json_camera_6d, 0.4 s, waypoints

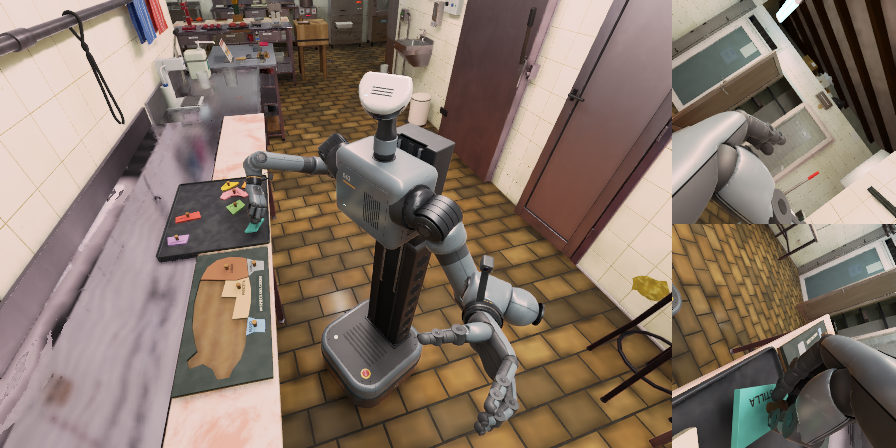R -331 -20 1264, -35 86 37, 53 51 -68, 7, tips 17 35 123, 25 58 124, 6 58 124, -13 41 61. L 164 203 430, -88 17 -44, -46 -49 74, 96, tips 17 13 122, 29 -106 123, 6 -107 125, -18 -107 121. Base. Camera 874, -1 -75 -66
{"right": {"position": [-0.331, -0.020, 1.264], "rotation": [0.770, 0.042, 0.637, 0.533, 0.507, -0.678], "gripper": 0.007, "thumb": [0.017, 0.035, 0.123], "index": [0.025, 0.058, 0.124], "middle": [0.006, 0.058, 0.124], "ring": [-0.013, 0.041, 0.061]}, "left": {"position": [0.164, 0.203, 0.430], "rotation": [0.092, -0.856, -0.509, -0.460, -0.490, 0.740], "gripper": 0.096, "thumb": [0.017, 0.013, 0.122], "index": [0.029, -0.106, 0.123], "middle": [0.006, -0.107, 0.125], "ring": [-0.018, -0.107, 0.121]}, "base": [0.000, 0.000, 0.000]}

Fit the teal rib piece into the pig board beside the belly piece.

{"right": {"position": [-0.341, -0.018, 1.195], "rotation": [0.769, 0.041, 0.637, 0.534, 0.506, -0.677], "gripper": 0.000, "thumb": [0.018, 0.045, 0.120], "index": [0.024, 0.053, 0.123], "middle": [0.006, 0.053, 0.122], "ring": [-0.013, 0.042, 0.058]}, "left": {"position": [0.163, 0.203, 0.430], "rotation": [0.093, -0.855, -0.510, -0.460, -0.491, 0.740], "gripper": 0.096, "thumb": [0.017, 0.013, 0.122], "index": [0.029, -0.106, 0.124], "middle": [0.006, -0.107, 0.125], "ring": [-0.018, -0.107, 0.121]}, "base": [0.000, 0.000, -0.001]}
